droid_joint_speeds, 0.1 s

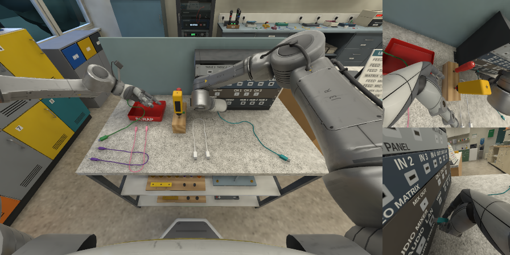R joints 98 29 -112 78 -116 85 5, 738 -152 926, 66 -3 -75, -7 -100 -2, 4, tips 16 36 135, 18 62 135, 7 49 68, -11 47 60. L joints 83 75 -101 95 -31 35 -145, 620 170 1037, -31 -85 -43, -81 0 59, 74, tips 9 10 133, 17 -112 134, 6 -47 80, -11 -43 72. Torso joints 713. Base. Head 0 48. Camera 136 2 1410, 67 0 -75, 0 -100 0

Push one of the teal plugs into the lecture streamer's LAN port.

[-0.03, -0.04, 0.01, -0.14, 0.01, -0.03, -0.05, 1.00, 0.000, 0.000, 0.000, 0.000, 0.000, 0.000, 0.000, 0.000, 0.000, 0.000, 0.000, 0.000, 0.00, 0.00, 0.00, 0.00, 0.00, 0.00, 0.00, 0.29, 0.000, 0.000, 0.000, 0.000, 0.000, 0.000, 0.000, 0.000, 0.000, 0.000, 0.000, 0.000, 0.000, 0.000, 0.000, 0.00, 0.00, 0.00]
